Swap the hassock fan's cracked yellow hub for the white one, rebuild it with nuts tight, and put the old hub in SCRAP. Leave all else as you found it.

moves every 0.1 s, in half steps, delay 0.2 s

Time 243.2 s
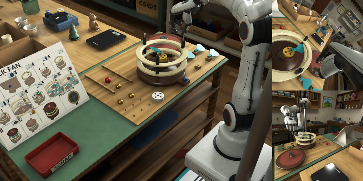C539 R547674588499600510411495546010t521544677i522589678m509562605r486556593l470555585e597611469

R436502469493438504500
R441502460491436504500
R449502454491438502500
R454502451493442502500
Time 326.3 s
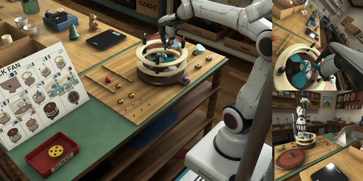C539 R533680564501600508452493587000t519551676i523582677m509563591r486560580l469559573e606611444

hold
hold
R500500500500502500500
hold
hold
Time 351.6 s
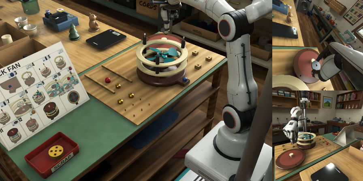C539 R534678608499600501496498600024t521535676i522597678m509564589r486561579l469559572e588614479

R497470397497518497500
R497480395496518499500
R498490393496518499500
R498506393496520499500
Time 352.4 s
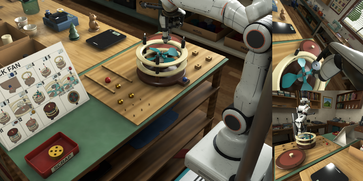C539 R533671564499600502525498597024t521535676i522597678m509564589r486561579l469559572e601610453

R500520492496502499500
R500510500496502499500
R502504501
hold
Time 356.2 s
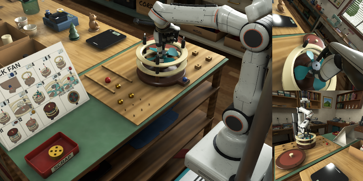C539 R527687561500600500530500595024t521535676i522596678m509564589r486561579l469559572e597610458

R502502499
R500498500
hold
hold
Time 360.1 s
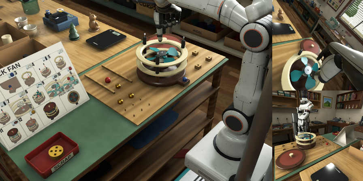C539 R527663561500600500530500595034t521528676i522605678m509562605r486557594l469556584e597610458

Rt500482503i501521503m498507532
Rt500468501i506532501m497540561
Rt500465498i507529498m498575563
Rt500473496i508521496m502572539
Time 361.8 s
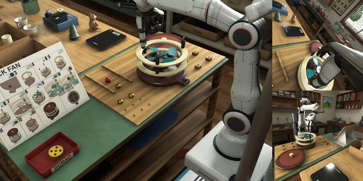C539 R501667555501600500519500598102t521506676i534627678m509631678r486557594l469556584e584612465

R409560476501484504500t500511500i500488500m500488500
R415568477501486504500t500509500i500488500m500488500
R423574478499486504500t500508500i500488500m500488500
R427580479499486504500t500508500i500488500m500488500
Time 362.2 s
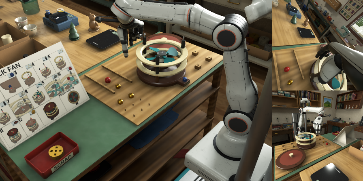C539 R480679549501600500508499600071t521522676i534611678m509616678r486557594l469556584e573615469

R440570485501490502500t500509500i500495500m500488500
R456554487501492502500t500508500i500496500m500495500
R475534493499494504500t500501500i500498500r500500499
R488518497499496504500t500499500m500498500r500501500
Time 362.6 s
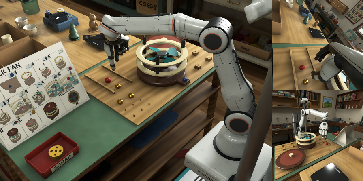C539 R465695545502600501500499600047t521532677i534599678m509601678r486557594l469556584e563619471

R496504499t500499500i500499500m500499500
R500502500t500505499i500499499m500497499r500500499l501500499
R502500501t500502500i501500500m500498500r500499500l501499501
Ri500499500m500499500
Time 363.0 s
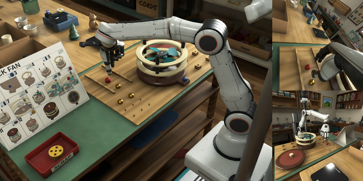C539 R462699544500600500497500600044t521533677i534597678m509600678r486558594l469556584e562619471

Rt500503500i500498500m500498500r500500498l500500499
Rt500501500i499500500m500500501r500501500l500501500
Rt500504500i500499500m500498500r500501498l500501499
Rt500499500i500502500m500500501r500500501l500500501
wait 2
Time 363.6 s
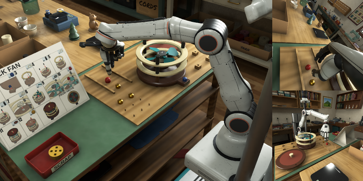C539 R462699545500600500497500600038t521537676i534596678m509597678r486557593l469556584e562619471

Rm500500499
hold
R504496499
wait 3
R494510498
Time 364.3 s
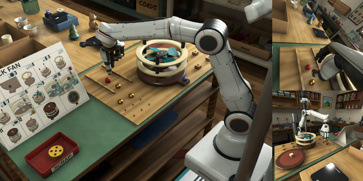C539 R462699544500600500497500600040t521536676i534597678m509597677r486557594l469556584e562619471

R487522496
R485536496
R488540497
R494542498
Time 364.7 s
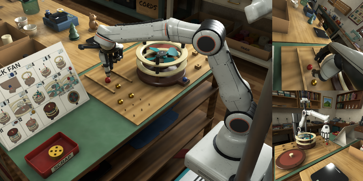C539 R459704544500600500497500600040t521536676i534597678m509597677r486557594l469556584e560621472

R501536498
R502526499
R504522499
R502514501
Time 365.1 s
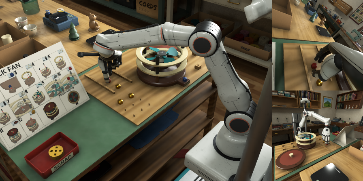C539 R458712544500600500497500600040t521536676i534597678m509597677r486557594l469556584e557622473

R502506501t500502500i500499500m500498500
R502502501t500507500i500493500m500492500
R504502501t500511500i500489500m500489500
Rt500510500i500489500m500490500
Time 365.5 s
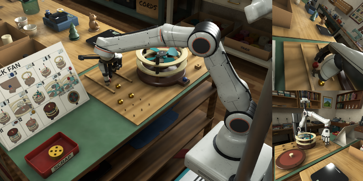C539 R458715544500600500497500600036t521538676i534596678m509595678r486557594l469556584e557622473

Rt500501500i499500500m500499500
Rt501504498i499500499m500500499r500501497l501500498
Rt501508497i499499498m500498498r500500496l501501496
Ri500497499r500500496
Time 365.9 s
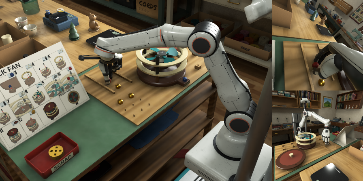C539 R458715544500600500497500600024t521544676i533590678m509589678r486557593l469556584e557622473

Rt500506499i500496499r500500496l501501496
R502496499r500500496l501501497
R502484499m500497499r500501496l501501497
R504468501m500496499r500501496l500501497
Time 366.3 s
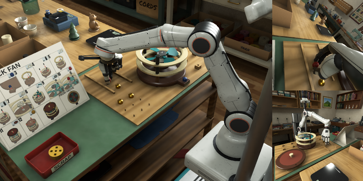C539 R458715544500600500497500600022t521546676i534589677m509588677r486557588l470557579e557622473

R517446505500494500500
R533428508500488500500t501507498i499496499r499501496l500501497
R552414513500482500500
R568412518500476500500r499501497l500501497
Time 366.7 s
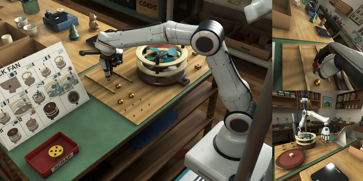C539 R462705545500600500493500600021t521546676i534589677m509587677r486558584l470558576e563619471

R575412520500474500500
R577414520500474500500r500502498
R581416521498474499500
R585426523498472499500
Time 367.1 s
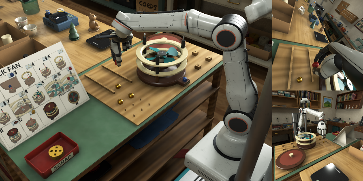C539 R477685549500600501473499596021t521546676i533589677m509587677r486559580l469559573e581612466

R595436525500472500500
R599450525501474498500
R605464526501474498500
R608480529500474500500
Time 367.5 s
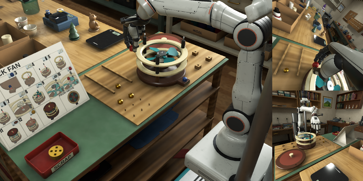C539 R497672554500600500453500588021t521546676i533589677m509587677r486560580l469559573e595610459

R610494530500470500500
R603506526501470498500
R585520523501476498500
R563528518499482498500
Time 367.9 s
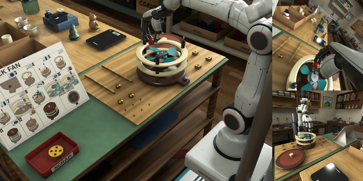C539 R520670560499600500435499576021t521546676i533589677m509587677r486560580l469559573e602610451

R535526510499488498500
R515520504501494498500
R504512499501498498500
R501506498
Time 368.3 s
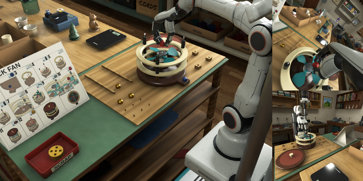C539 R529675562499600500428499569021t521546676i533589677m509587677r486560580l469559573e602610450

hold
hold
hold
hold
hold
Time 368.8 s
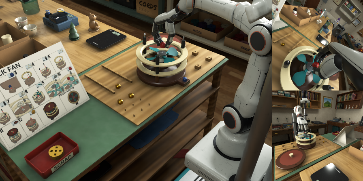C539 R529676562500600500428500569021t521546676i533589677m509587677r486560580l469559573e602610450

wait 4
R500500500
hold
hold
hold
R501500498
R499504498
R497508495
R497508495
R499506496
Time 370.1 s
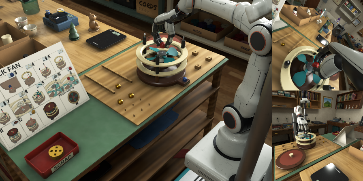C539 R529677562500600500428500569021t521546676i533589677m509587677r486560580l469559573e602610450

R499506496
R497506495
R497508495
R499508496
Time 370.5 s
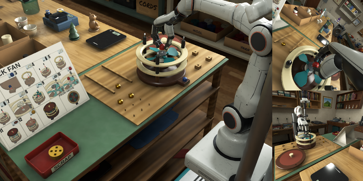C539 R528679561500600500427500569021t521546676i533589677m509587677r486560580l469559573e602610449

R499506498
R498504499
R499504502
R501504502
